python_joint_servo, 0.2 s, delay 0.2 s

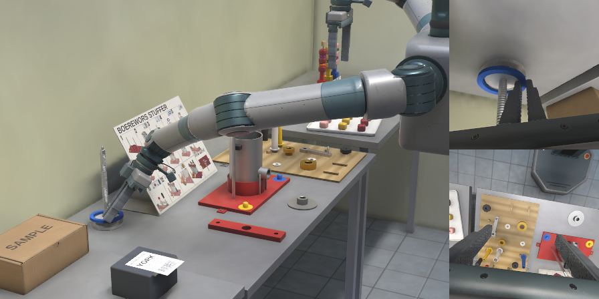R joints 125 61 -97 128 -62 99 -113, 423 -307 385, 0 0 -100, 0 100 0, 128. L joints 83 27 -115 56 -122 57 -87, 866 401 35, 45 41 -79, -68 74 0, 10. Torso joints 703. Camera -261 1982 884, 41 -85 -32, -90 -43 0
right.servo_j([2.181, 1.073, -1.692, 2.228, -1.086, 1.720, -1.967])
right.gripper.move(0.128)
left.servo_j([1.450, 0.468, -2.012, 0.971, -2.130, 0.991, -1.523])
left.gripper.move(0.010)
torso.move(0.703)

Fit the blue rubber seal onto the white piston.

left.servo_j([1.439, 0.464, -2.012, 0.959, -2.133, 0.982, -1.522])
left.gripper.move(0.000)
